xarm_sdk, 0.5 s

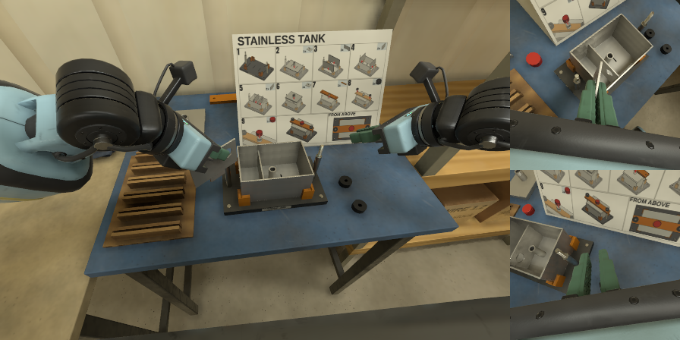R 520 -262 151, 63 37 -68, 50 -87 0, 13. L 475 32 171, 40 -50 -77, -78 -63 0, 3. Base. Head -5 50. Camera 180 -7 467, 64 -6 -77, -9 -100 0
right.set_servo_cartesian([520.0, -262.0, 150.7, 179.9, -46.9, 30.1])
right.set_gripper_position(97)
left.set_servo_cartesian([474.7, 32.4, 171.4, 179.8, -40.0, -51.2])
left.set_gripper_position(21)
base.move(0.0, 0.0, 0.0)
head.move(-5.1, 50.0)

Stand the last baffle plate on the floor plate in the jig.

right.set_servo_cartesian([519.8, -262.2, 150.6, 180.0, -47.0, 30.1])
left.set_servo_cartesian([511.7, -57.1, 202.2, 179.6, -39.9, -29.7])
left.set_gripper_position(0)
base.move(0.0, -0.2, 0.0)
